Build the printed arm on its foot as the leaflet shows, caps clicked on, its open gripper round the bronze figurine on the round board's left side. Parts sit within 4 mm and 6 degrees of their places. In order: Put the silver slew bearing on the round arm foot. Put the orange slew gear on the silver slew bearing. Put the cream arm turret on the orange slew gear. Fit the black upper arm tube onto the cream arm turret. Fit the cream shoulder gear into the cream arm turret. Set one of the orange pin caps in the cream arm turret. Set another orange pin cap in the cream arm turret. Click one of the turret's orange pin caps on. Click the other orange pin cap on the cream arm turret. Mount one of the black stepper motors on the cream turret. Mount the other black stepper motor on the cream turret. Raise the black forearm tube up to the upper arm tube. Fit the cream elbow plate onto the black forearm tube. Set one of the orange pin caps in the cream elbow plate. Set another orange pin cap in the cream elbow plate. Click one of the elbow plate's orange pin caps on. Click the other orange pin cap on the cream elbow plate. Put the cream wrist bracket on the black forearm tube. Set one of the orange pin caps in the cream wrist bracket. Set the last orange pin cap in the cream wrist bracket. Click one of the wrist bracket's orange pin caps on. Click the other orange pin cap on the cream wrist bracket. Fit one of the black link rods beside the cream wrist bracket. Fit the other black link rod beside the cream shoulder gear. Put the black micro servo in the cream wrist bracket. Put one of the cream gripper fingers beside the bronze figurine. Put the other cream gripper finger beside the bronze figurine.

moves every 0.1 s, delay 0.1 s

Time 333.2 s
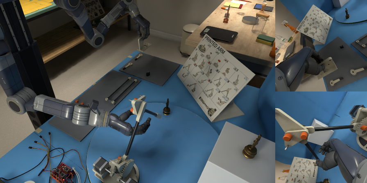C540 R508652393587497550548535419026t515526624i521567625m504567625r488568621l472570609e378653418 L508656567500600500415500553002t515461624i524444625m506444625r490457556l478458551e435647550

R510499507
R507499505e506498496
R504499502500501500500e503498496
R501500500
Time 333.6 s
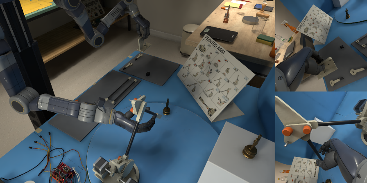C540 R511652395587497550547535419026t515526624i521567625m504567625r488568621l472570609e381653417 L508656567500600500415500553002t515461624i524444625m506444625r490457556l478458551e435647550

hold
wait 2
Rt500504500i500496500m500495500r500495500l500495500
hold
Rt500504500i500495500m500495500r500495500l500495500
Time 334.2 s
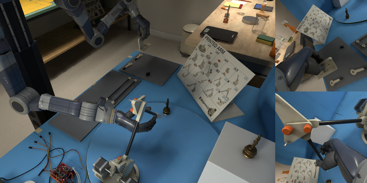C540 R512652396587497549547535419020t515529624i521564625m504564625r488564622l472566609e381652417 L508656567500600500415500553002t515461624i524444625m506444625r490457556l478458551e435647549

Rt500504500i500495500m500495500r500495500l500495500
Ri500495500m500495500r500495500l500495500
Rt500503500i500495500m500495500r500495500l500495500
Rt500504500i500495500m500495500r500495500l500495500
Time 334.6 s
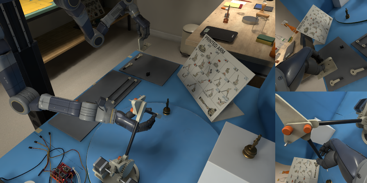C540 R512652396587497549547535419011t515533624i521559625m504558625r488558622l472560609e381652417 L508656567500600500415500553002t515461624i524444625m506444625r490457556l478458551e435647549

Ri500495500m500495500r500495500l500495500
Rt500499500i500494500m500497500r500495500l500495500
Rt500504499i500498499m500499499r500495500l500495500 Lt504474488i496515493
Rt501512496i500496497m500498498
